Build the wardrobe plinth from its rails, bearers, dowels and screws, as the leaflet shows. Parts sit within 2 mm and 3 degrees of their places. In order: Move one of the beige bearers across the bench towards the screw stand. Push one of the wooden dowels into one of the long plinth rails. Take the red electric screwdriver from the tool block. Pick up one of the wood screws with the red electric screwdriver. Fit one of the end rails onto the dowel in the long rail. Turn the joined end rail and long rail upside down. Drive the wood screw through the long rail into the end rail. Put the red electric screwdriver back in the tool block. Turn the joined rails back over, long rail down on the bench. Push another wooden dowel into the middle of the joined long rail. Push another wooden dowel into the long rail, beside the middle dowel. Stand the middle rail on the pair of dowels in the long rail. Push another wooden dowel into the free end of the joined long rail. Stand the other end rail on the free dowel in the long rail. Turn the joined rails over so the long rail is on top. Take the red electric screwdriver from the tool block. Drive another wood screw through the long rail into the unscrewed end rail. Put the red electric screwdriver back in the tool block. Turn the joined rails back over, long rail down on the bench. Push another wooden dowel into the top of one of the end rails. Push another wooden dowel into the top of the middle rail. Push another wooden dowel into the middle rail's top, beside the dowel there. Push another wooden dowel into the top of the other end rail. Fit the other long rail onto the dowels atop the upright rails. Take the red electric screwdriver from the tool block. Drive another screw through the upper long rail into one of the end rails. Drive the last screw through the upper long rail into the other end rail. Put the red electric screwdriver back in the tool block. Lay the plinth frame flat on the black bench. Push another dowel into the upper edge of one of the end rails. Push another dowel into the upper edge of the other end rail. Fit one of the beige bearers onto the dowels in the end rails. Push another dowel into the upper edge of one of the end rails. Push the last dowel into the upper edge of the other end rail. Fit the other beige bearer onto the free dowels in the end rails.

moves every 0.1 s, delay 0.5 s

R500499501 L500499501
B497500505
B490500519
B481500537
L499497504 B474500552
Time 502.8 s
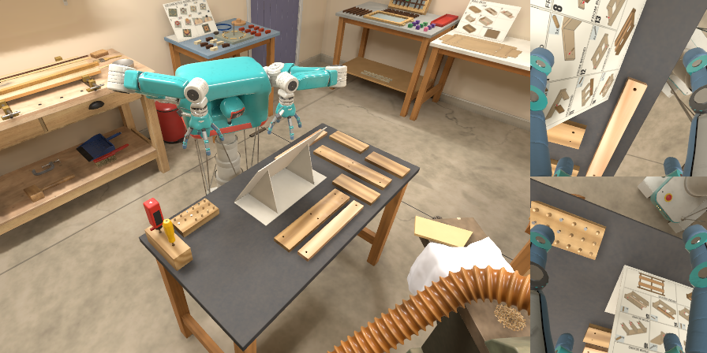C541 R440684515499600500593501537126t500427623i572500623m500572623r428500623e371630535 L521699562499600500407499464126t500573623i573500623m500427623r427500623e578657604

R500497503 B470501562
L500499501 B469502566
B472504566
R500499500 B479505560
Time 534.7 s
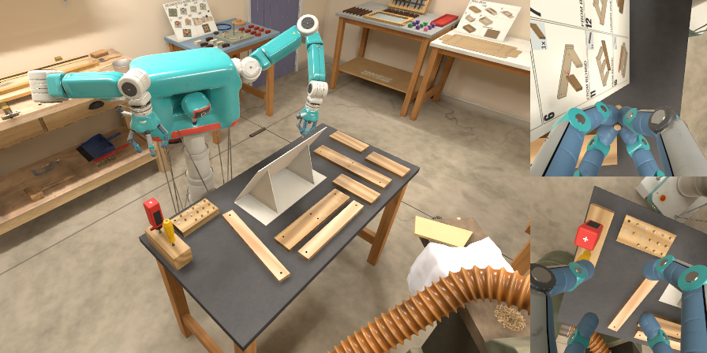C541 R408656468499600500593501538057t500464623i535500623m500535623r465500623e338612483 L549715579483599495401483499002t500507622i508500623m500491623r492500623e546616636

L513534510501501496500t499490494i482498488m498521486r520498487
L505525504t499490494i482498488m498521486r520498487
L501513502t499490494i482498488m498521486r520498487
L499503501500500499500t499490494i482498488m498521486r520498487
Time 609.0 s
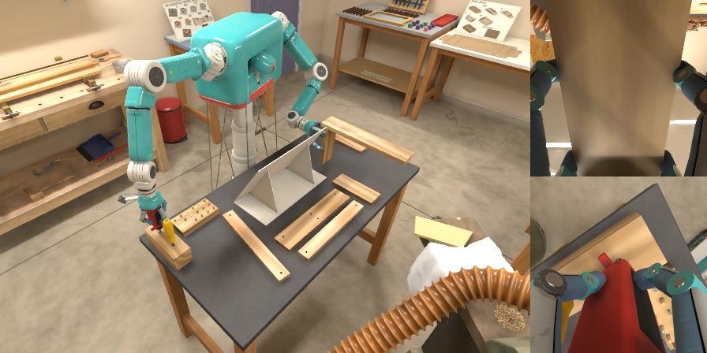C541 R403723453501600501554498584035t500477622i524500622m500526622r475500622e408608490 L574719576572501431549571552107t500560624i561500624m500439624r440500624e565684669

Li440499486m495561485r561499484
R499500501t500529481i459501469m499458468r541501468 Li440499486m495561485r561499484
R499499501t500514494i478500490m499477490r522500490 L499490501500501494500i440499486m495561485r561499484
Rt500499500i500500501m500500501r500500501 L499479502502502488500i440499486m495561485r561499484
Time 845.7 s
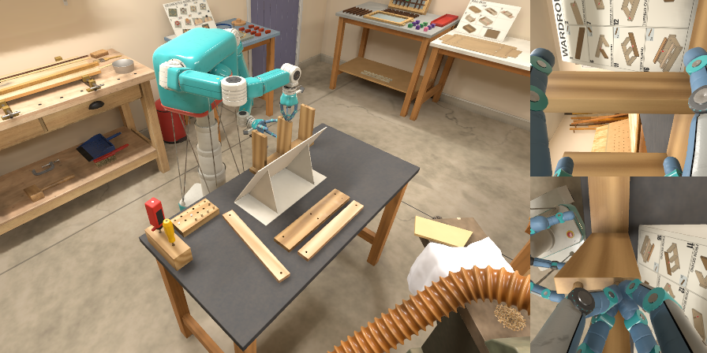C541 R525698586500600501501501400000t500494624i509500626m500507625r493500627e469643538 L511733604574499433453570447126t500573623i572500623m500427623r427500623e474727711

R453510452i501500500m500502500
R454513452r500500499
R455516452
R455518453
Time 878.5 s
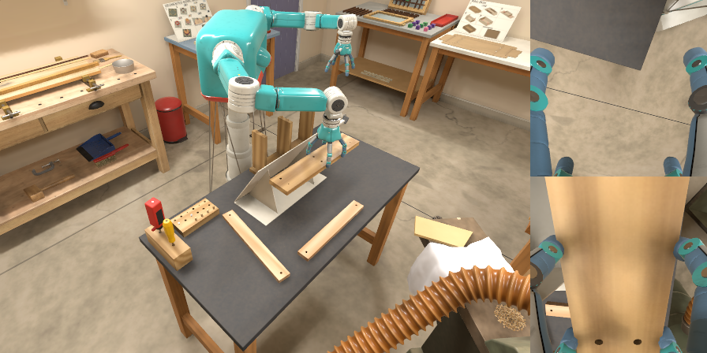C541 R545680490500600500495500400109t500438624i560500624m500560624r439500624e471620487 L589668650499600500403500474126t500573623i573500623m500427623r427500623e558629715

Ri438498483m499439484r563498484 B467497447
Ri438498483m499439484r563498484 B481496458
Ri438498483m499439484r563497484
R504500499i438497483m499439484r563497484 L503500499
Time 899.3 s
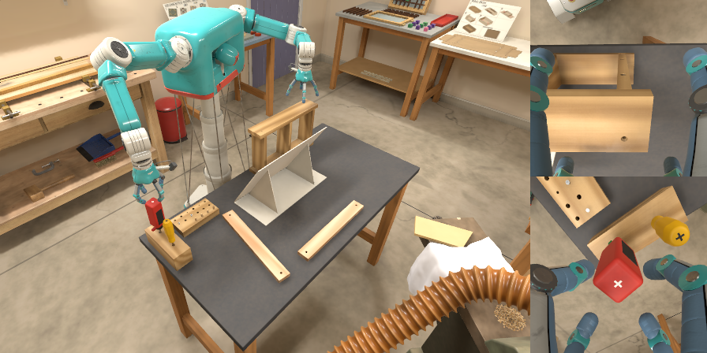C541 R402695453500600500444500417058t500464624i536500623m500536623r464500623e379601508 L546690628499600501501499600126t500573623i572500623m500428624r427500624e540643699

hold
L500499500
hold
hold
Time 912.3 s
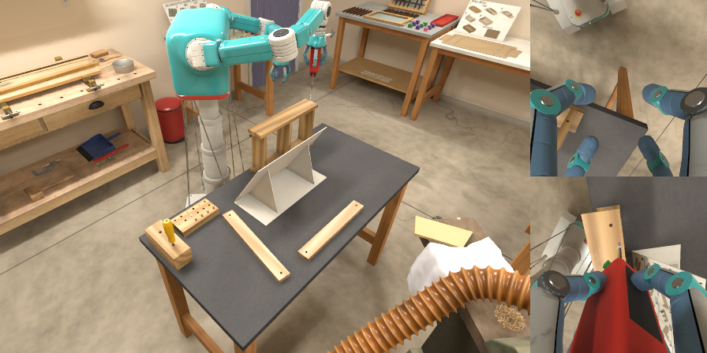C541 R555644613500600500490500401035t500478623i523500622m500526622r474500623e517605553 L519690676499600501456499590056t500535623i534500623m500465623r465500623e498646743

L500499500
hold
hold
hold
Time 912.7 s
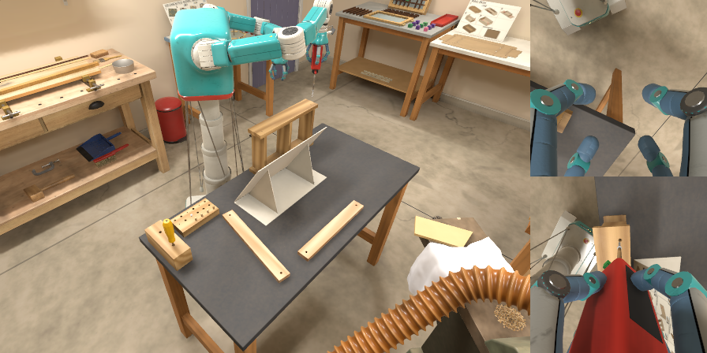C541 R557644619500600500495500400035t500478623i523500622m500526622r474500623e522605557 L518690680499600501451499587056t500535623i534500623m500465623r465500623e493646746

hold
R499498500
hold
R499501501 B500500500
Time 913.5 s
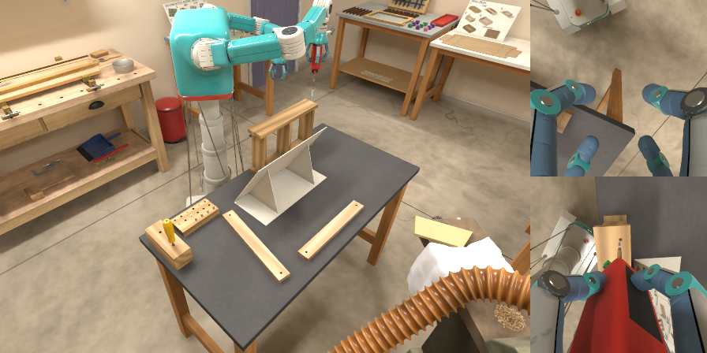C541 R557644619500600500495500400035t500478623i523500622m500526622r474500623e523605557 L518690680499600501451499587056t500535623i534500623m500465623r465500623e493646746

R498506500
hold
R499497499
hold
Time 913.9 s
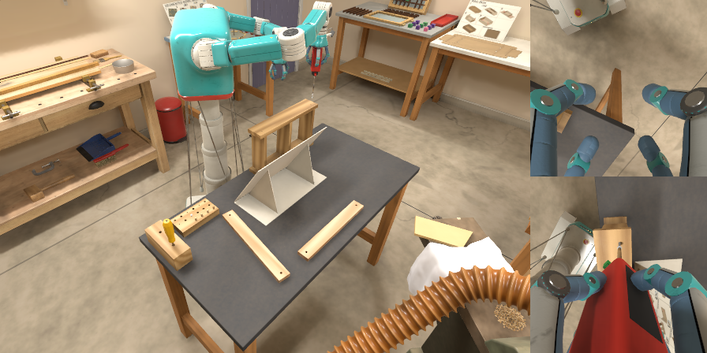C541 R557648620500600500495500400035t500478623i523500622m500526622r474500623e523607558 L518690680499600501451499587056t500535623i534500623m500465623r465500623e493646747

R499497498i457501462m499455464r545501463
R498497496i457501462m499455464r545501463
R498497494500500501500i457501462m499455464r545501463
R498496493i457501462m499455464r545501463
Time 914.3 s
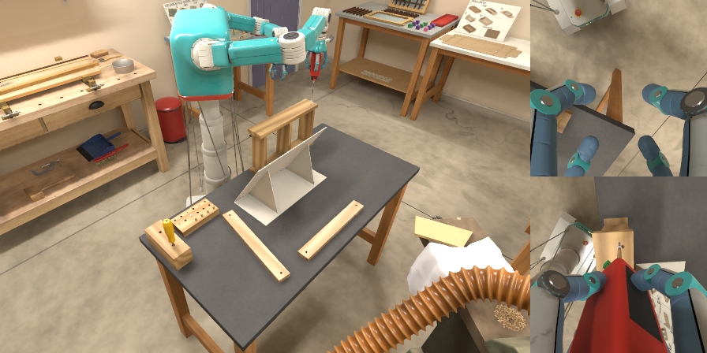C541 R557653621500600500495500400035t500478623i523500622m500526622r474500623e524610558 L518690680499600501451499587056t500535623i534500623m500465623r465500623e493646746

R499496495500500501500i457501462m499455464r545501463
R499497498t500533478i457501462m499455464r545501463
R499499499i457501462m499455464r545501463
R499503500i457501462m499455464r545501463
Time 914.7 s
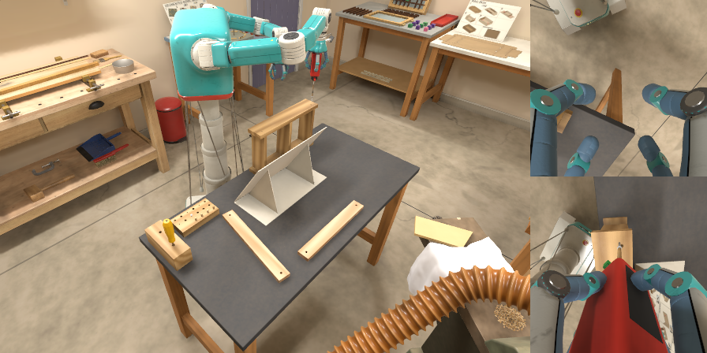C541 R557653619500600500495500400035t500478623i523500622m500526622r474500623e523610556 L518690680499600501451499587056t500535623i534500623m500465623r465500623e493646746

R499506500i457501462m499455464r545501463
R498507500i457501462m499455464r545501463
R498505500i457501462m499455464r545501463
Ri457501462m499455464r545501463
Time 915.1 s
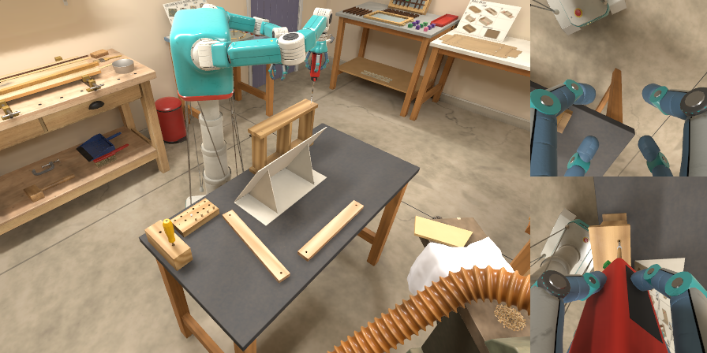C541 R557653618498600500495500400035t500478623i523500622m500526622r474500623e523610555 L518690680499600501451499587056t500535623i534500623m500465623r465500623e493646746

Ri457501462m499455464r545501463
Ri457501462m499455464r545501463
Ri457501462m499455464r545501463
R499499499i457501462m498455464r545501463
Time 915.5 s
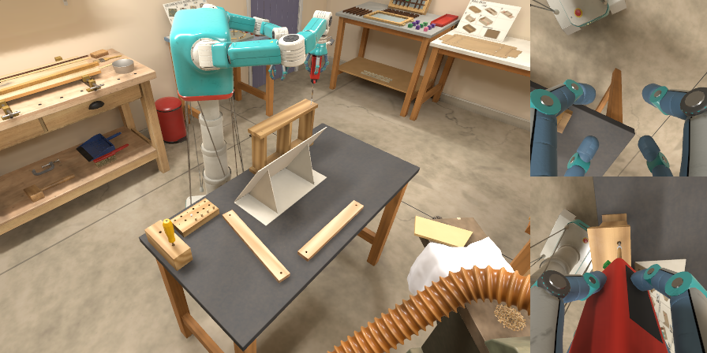C541 R557656618498600500495500400035t500478623i523500622m500526622r474500623e523612555 L518690680499600501451499587056t500535623i534500623m500465623r465500623e493646746

R499503499i457501462m498455464r545501463
R499505500i457501462m498455464r545501463
R498505500i457501462m498455464r545501463
R498504500i457501462m498455464r545501463
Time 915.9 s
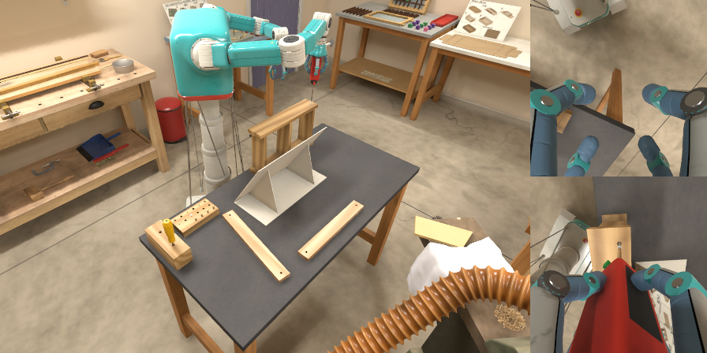C541 R557657618498600500495500400035t500478623i523500622m500526622r474500623e523612555 L518690680499600501451499587056t500535623i534500623m500465623r465500623e493646746

Ri457501462m498455464r545501463
Ri457501462m498455464r545501463
Ri457501462m498455464r545501463
Ri457501462m498455464r545501463
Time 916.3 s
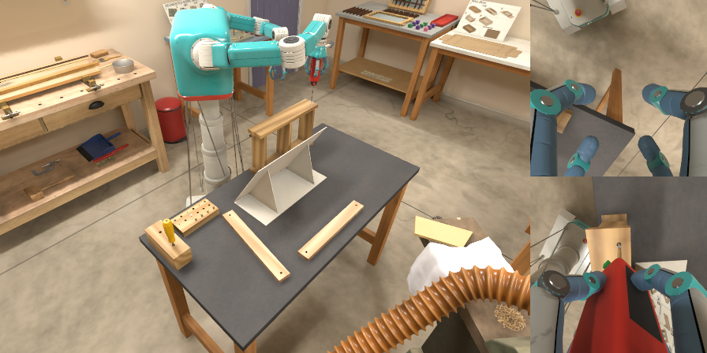C541 R557659618498600500495500400035t500478623i523500622m500526622r474500623e523613555 L518690680499600501451499587056t500535623i534500623m500465623r465500623e493646746

R499502499i457501462m498455464r545501463
R499505499i457501462m498455464r545501463
R499508499i457501462m498455464r545501463
R499510499i457501462m498455464r545501463
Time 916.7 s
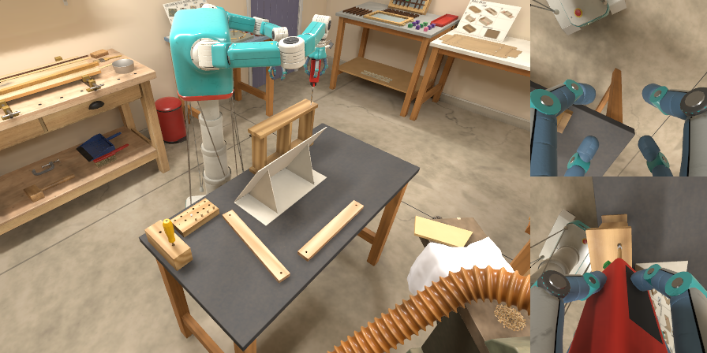C541 R557659618498600501495500400035t500478623i523500622m500526622r474500623e523613555 L518690680499600501451499587056t500535623i534500623m500465623r465500623e493646746

R499512499i457501462m498455464r545501463
R499514498t500534475i458500464
R500514498
R500515498
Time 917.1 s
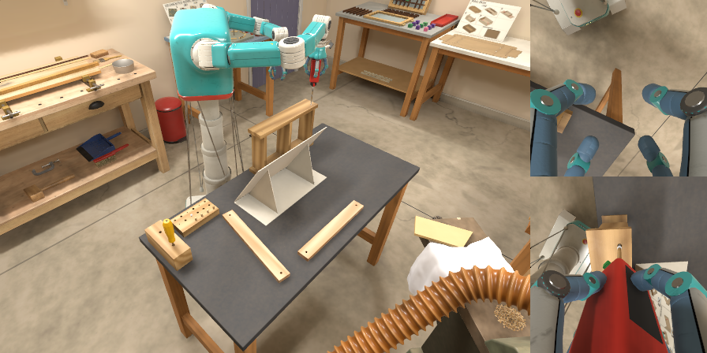C541 R557659618499600501495501400035t500478623i523500622m500526622r474500622e523613555 L518690680499600501451499587056t500535623i534500623m500465623r465500623e493646746

hold
R500515498
R500515498
R500515498
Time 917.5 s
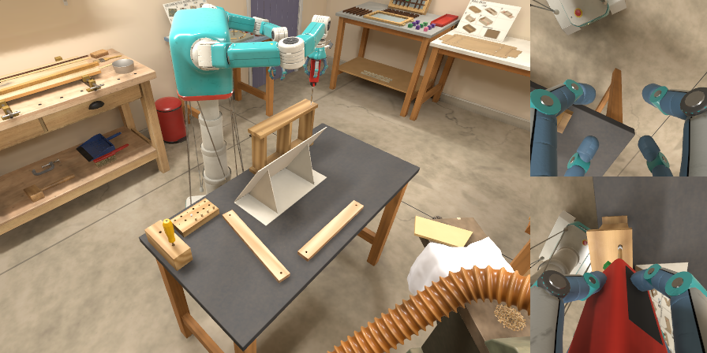C541 R557660618499600501496501400034t500478622i522500621m500526622r474500622e523614555 L517690680499600501451499587056t500535623i534500623m500465623r465500623e493646746

R499515498
R499515498
R500515498
R500515498
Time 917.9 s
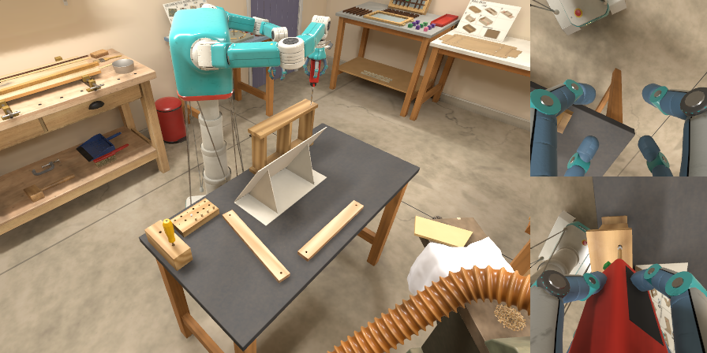C541 R557660618499600501496501400034t500478622i522500621m500526622r474500622e523614555 L517690680499600501451499587056t500535623i534500623m500465623r465500623e493646746

R500515498
R500516498
hold
hold
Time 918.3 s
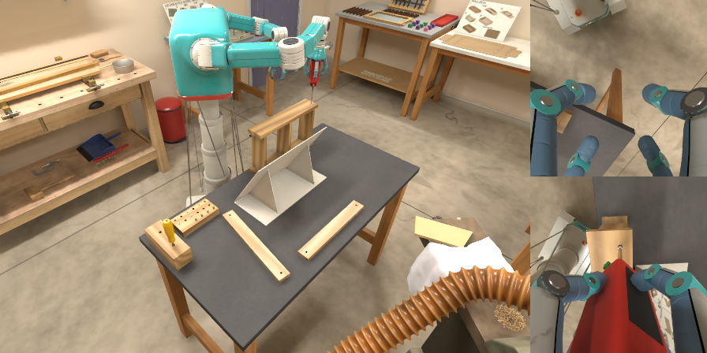C541 R556660618499600501496501400034t500478622i522500621m500526622r474500622e523614555 L517690680499600501451499587056t500535623i534500623m500465623r465500623e493646746

hold
R500515498
R499515498
R499515498
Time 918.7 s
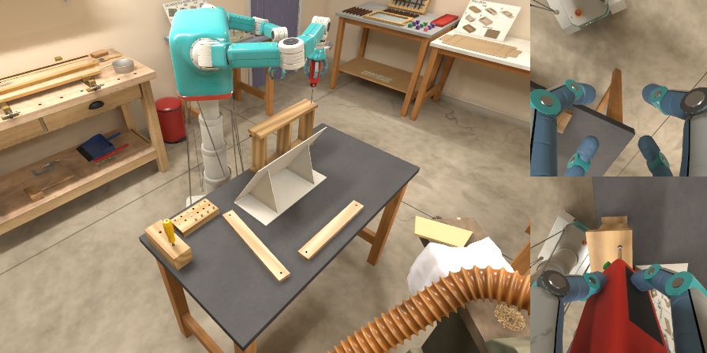C541 R557661618499600501496501400034t500478622i522500621m500526622r474500622e523614555 L517690680499600501451499587056t500535623i534500623m500465623r465500623e493646746

R500515498
R500516498
hold
hold
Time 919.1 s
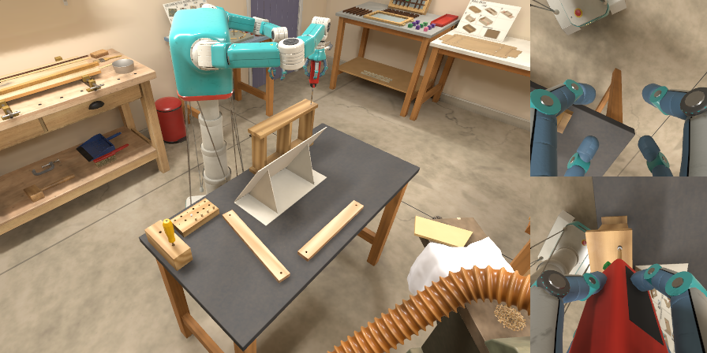C541 R557661618499600501496501400034t500478622i522500621m500526622r474500622e523614555 L517690680499600501451499587056t500535623i534500623m500465623r465500623e493646746

hold
R500515498
R500515498
R500516498
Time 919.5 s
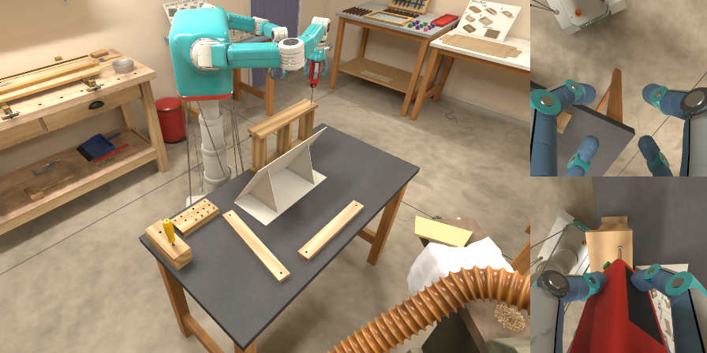C541 R557662618499600501496501400034t500478622i522500621m500526622r474500622e523615555 L517690680499600501451499587056t500535623i534500623m500465623r465500623e493646746

hold
hold
hold
R499515498
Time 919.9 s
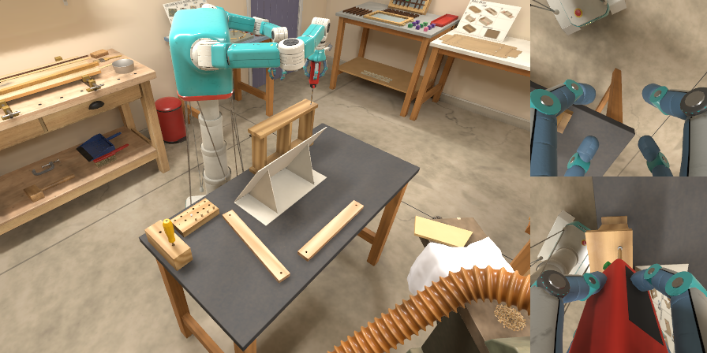C541 R557662618499600501496501400034t500478622i523500621m500526622r474500622e523615555 L517690680499600501451499587056t500535623i534500623m500465623r465500623e493646746

R499515498
R500516498
hold
hold
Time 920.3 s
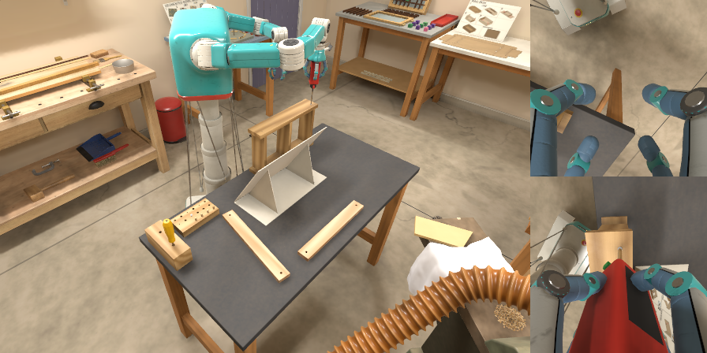C541 R557662618499600501496501400034t500478622i523500621m500526622r474500622e523615555 L517690680499600501451499587056t500535623i534500623m500465623r465500623e493646746

hold
hold
R499516498
hold
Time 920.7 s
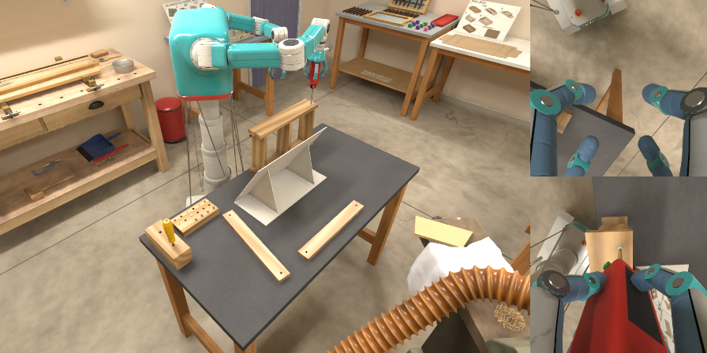C541 R557663618499600501497501400034t500478622i523500621m500526622r474500622e524615555 L517690680499600501451499587056t500535623i534500623m500465623r465500623e493646746

hold
hold
hold
R500516497
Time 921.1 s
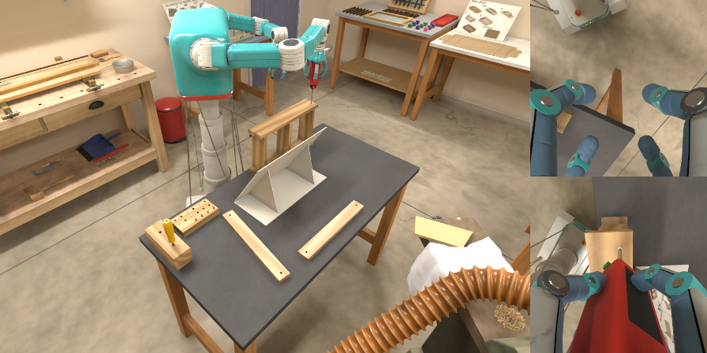C541 R557663618499600501497501400034t500478622i523500621m500526622r474500622e524615555 L517690680499600501451499587056t500535623i534500623m500465623r465500623e493646746

hold
hold
hold
hold
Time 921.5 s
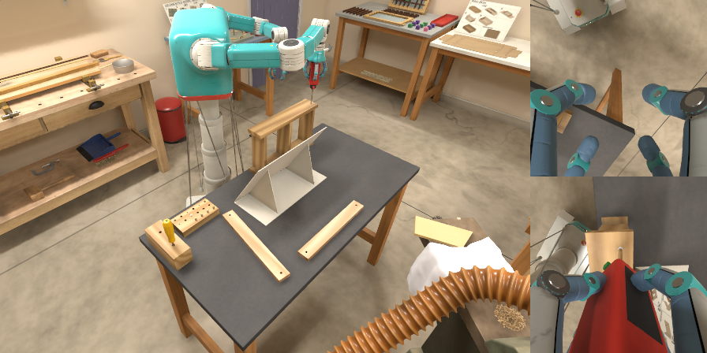C541 R556663618499600501497501400034t500478622i522500621m500526622r474500622e524615555 L517690680499600501451499587056t500535623i534500623m500465623r465500623e493646746

R500506498
R500496496
R502486487
R503478475
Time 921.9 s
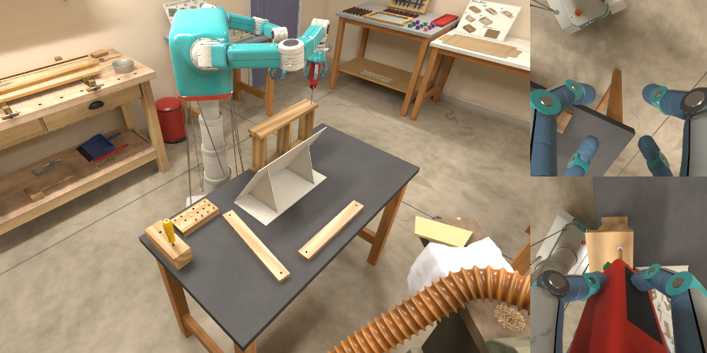C541 R556663618499600501498501400034t500478622i522500621m500526622r474500622e523615554 L517690680499600501451499587056t500535623i534500623m500465623r465500623e493646746

R503481461
R504491454
R505497461
R504499474
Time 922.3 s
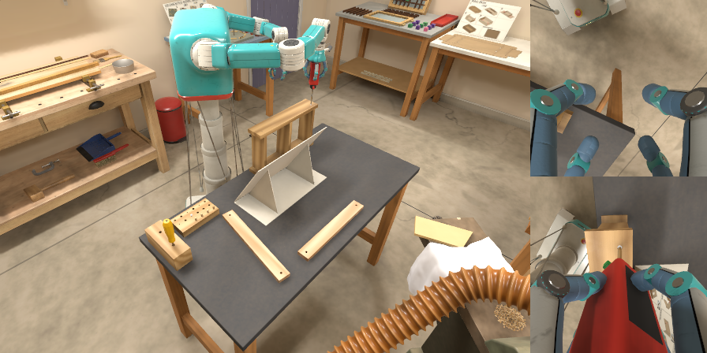C541 R557663618498600500497500400034t500478622i523500621m500526622r474500622e523615554 L518690680499600501451499587056t500535623i534500623m500465623r465500623e493646746

R501498487
hold
hold
hold
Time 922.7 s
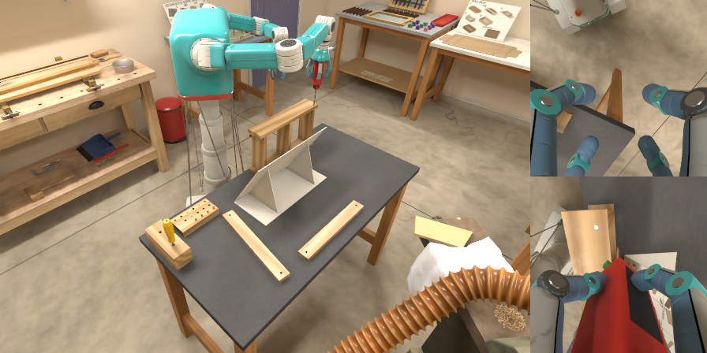C541 R558657602498600500495500400035t500478622i523500622m500526622r474500622e520612543 L518690680499600501451499587056t500535623i534500623m500465623r465500623e493646746

hold
hold
B499500497
B496500489
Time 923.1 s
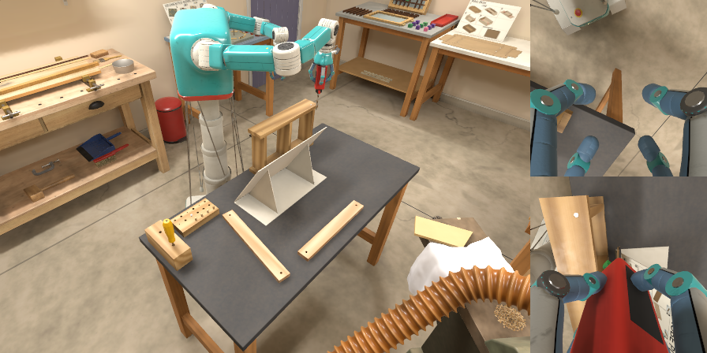C541 R560657595498600500495500400035t500478622i523500622m500526622r474500622e518612538 L518690680499600501451499587056t500535623i534500623m500465623r465500623e493646746

B492500476
L497498499 B488500464
R496497498 B485499454
L499499499 B481497443
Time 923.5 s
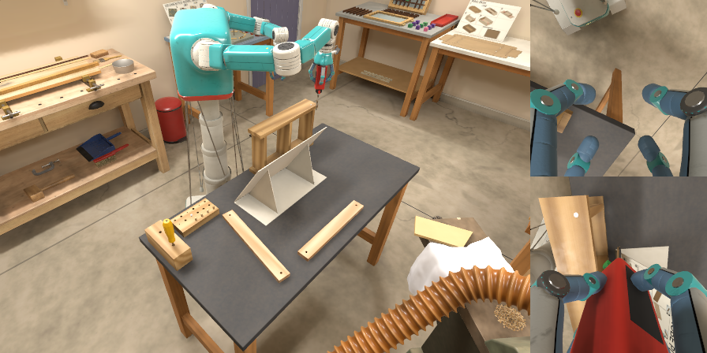C541 R560657595498600500495500400035t500478622i523500622m500526622r474500622e517612538 L518690680499600501451499587056t500535623i534500623m500465623r465500623e493646746

B478496432
R499497500 B477495419
R498497499 B476494409
R499498499 L499498499 B475493401
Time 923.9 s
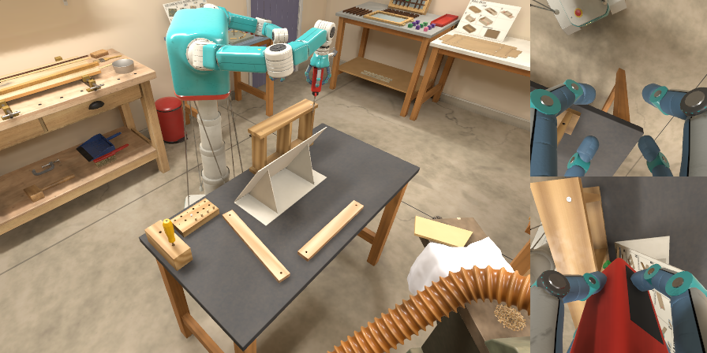C541 R552657586498600500487500401035t500478622i523500622m500526622r474500622e503612531 L516690674499600501458499591056t500535623i534500623m500465623r465500623e498646741

R499498499500501500500 B475491398
B475489400
B477486406
B479483413
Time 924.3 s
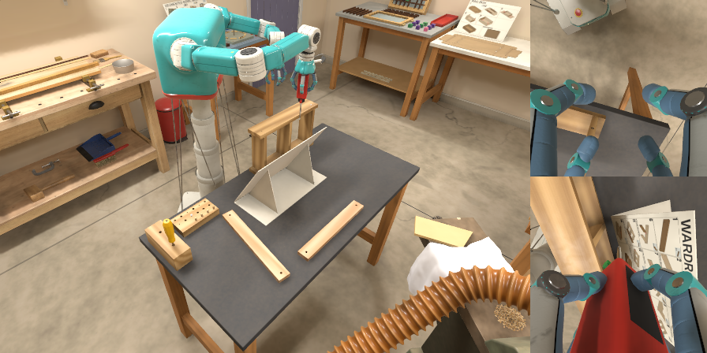C541 R533657569498600501472500404035t500478622i523500622m500526622r474500622e475612522 L512690661499600501472499596056t500535623i534500623m500465623r465500623e504646729

B481481421
R501499501 B484480430
B488478443
B492476461
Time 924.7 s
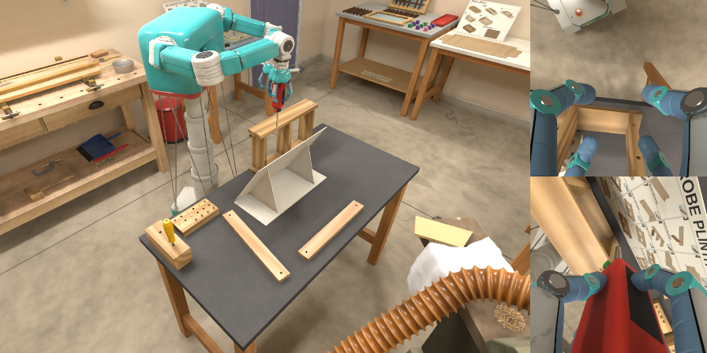C541 R505657549498600501452500412035t500478622i523500622m500526622r474500622e439612516 L505690644499600501493499600056t500535623i534500623m500465623r465500623e512646713

R502498500 L501500500
R502498500500499500500 L501500501
R500497502
R498496503
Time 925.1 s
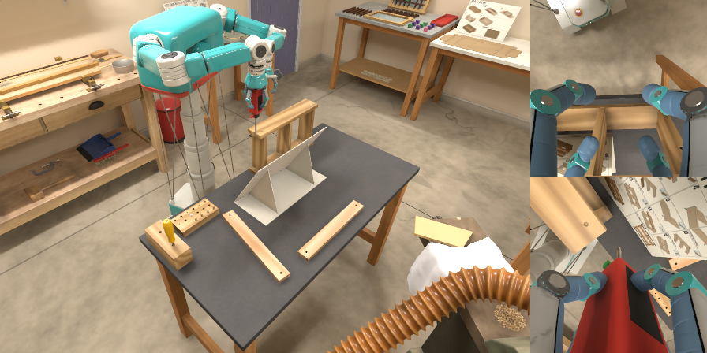C541 R488657540499600501440500420035t500478622i523500622m500526622r474500622e421612515 L500690634499600501507499600056t500535623i534500623m500465623r465500623e516646703

hold
hold
hold
hold
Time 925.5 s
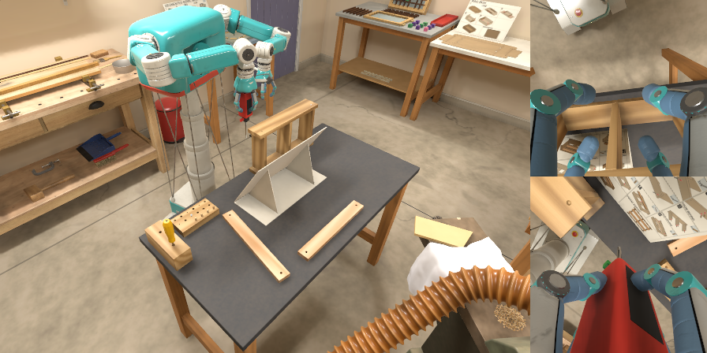C541 R480657535499600502435500424035t500478622i523500622m500526622r475500622e412612516 L499691628499600501514499599056t500535623i534500623m500465623r465500623e519646696

hold
hold
R491504492500502500500t500534476i458500465m500455462r545500464 B500500500
R482512482500503500500
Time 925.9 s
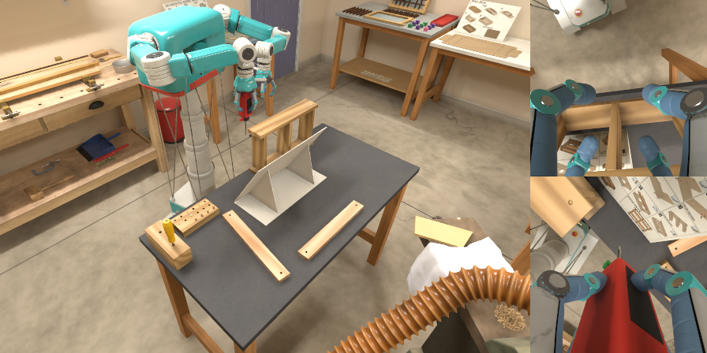C541 R480657535499600501435500424035t500478622i523500622m500526622r474500622e412612516 L499690628499600501514499599056t500535623i534500623m500465623r465500623e519646696

R474522471500505500500 L501500499
R461525464500507500500 L497498498
R454526461500508499500
R458529460500508500500
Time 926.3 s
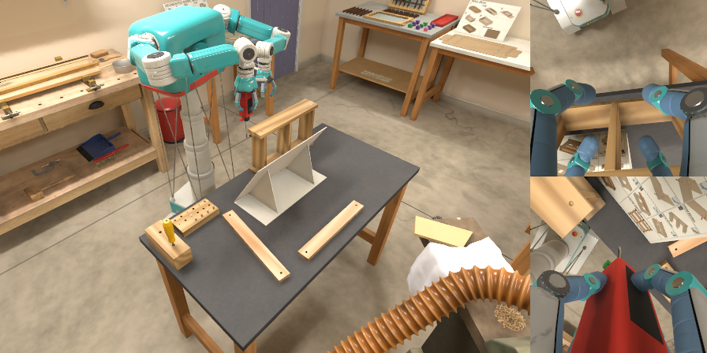C541 R480657536499600501436500424035t500478622i523500622m500526622r474500622e413613514 L499690629500600501514499599056t500535623i534500623m500465623r465500623e519646697

R462531460500508501500 L502500501
R462531460500507500500
R459530459500507500500
R458529460500508500500 L497497503
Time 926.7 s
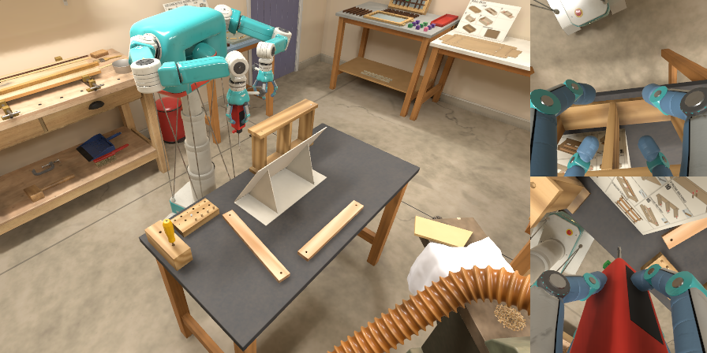C541 R467668522499600501429500430035t500478622i523500622m500526622r474500622e395617508 L499690628499600501513499599056t500535623i534500623m500465623r465500623e519646696

R461529461500508500500 L499498503
R463530461500507500500
R466532466499506500500
R471533472499505500500
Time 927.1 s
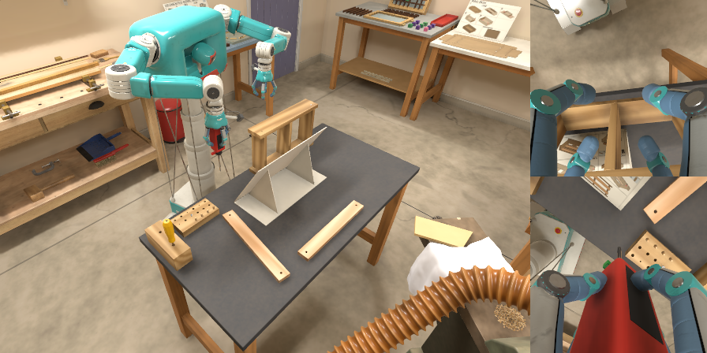C541 R452680507499600502422500437035t500478622i523500622m500526622r474500622e380619506 L499691628499600501514499599056t500535623i534500623m500465623r465500623e519646696

R482529484499503500500
R492524494e502507500
R498513499
hold
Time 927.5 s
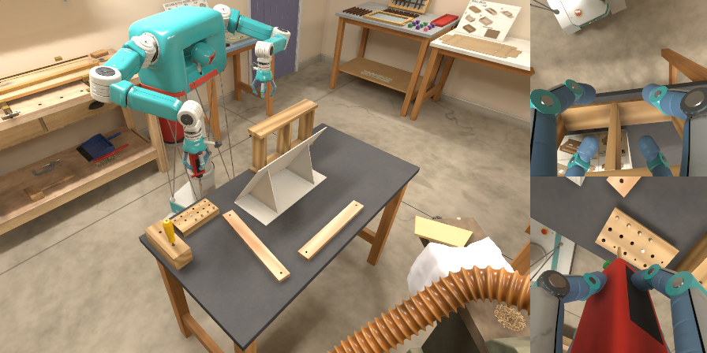C541 R435694490499600503415501447035t500478622i523500622m500526622r474500622e368622506 L499690629499600501514499599056t500535623i534500623m500465623r465500623e519646696

hold
hold
hold
hold
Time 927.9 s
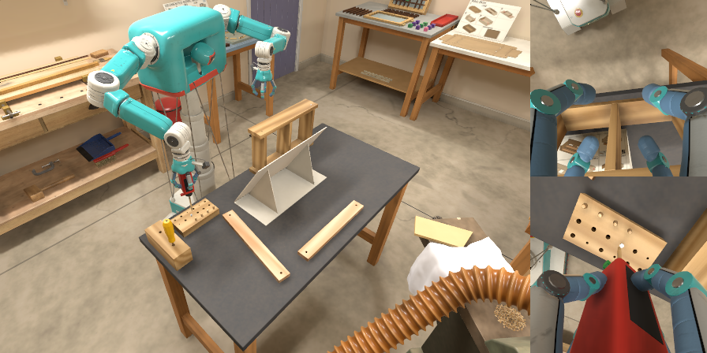C541 R426709482499600502413500451035t500478622i523500622m500526622r474500622e366626506 L499690629499600501514499599056t500535623i534500623m500465623r465500623e519646696

R501497501
hold
hold
hold
